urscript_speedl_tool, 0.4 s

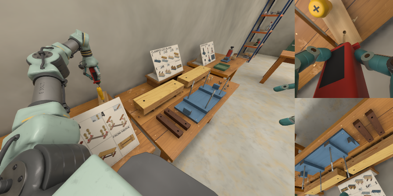R 454 225 203, -19 92 35, -83 -34 45, 142, tips 0 -82 147, 71 41 146, -71 41 147. L -368 342 629, 0 100 0, -90 0 -43, 40, tips 0 25 145, 25 -15 146, -27 -16 146. Base. Head 32 40. Camera 576, 0 65 76, 100 0 0

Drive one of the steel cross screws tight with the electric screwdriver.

speedl(in_tool([0.000, 0.000, 0.000, 0.00, 0.00, 0.00]), a=5) # right
rq_move(0) # right
set_thumb([0.000, 0.000, 0.000]) # right
set_index([0.000, 0.000, 0.000]) # right
set_middle([0.000, 0.000, 0.000]) # right
speedl(in_tool([0.028, -0.027, -0.061, 0.00, 0.01, -0.09]), a=5) # left
rq_move(209) # left
set_thumb([0.000, 0.000, 0.000]) # left
set_index([0.000, 0.000, 0.000]) # left
set_middle([0.000, 0.000, 0.000]) # left
set_base([0.000, 0.000, 0.000])
set_head([0.00, 0.00])
